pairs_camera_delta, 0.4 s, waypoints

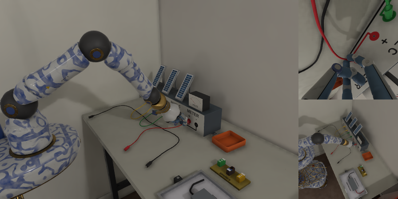R 162 114 1056, 61 52 60, 61 -79 7, 14, tips 0 28 101, 9 -1 146, -8 -1 146. Base. Camera 579, -7 -92 -40

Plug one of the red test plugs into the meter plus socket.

position x=+16 y=-9 z=+7 rotation rx=+0.0 ry=+0.1 rz=-0.2 grip=+4 thumb thumb_x=+0 thumb_y=+0 thumb_z=-1 index index_x=-2 index_y=+10 index_z=+2 middle middle_x=+0 middle_y=+11 middle_z=+4 | base forward=+0 left=+0 turn_left=+0.0
